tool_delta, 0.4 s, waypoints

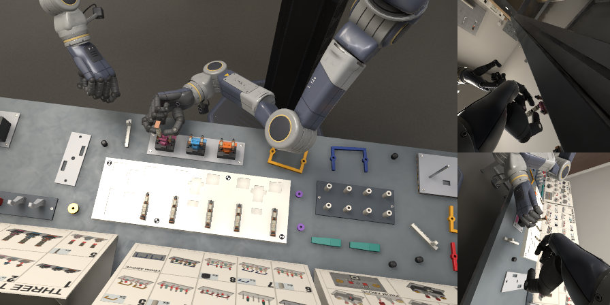R -305 889 477, -27 81 -51, 86 -3 -50, 19, tips 16 23 107, 17 71 108, 6 44 74, -10 40 66, -21 39 60. L -151 923 396, -14 -20 -97, 99 3 -15, 6, tips 18 -31 107, 18 -60 107, 7 -44 65, -10 -43 57, -22 -41 51. Base. Camera 1006, 2 93 36, 100 -2 0

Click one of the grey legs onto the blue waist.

R500500500500500500501t500500500i500500500m500500499r500501499l500500500 L485499468500503501501t500500500i499497500m499500509r500502508l501502508 B500500500
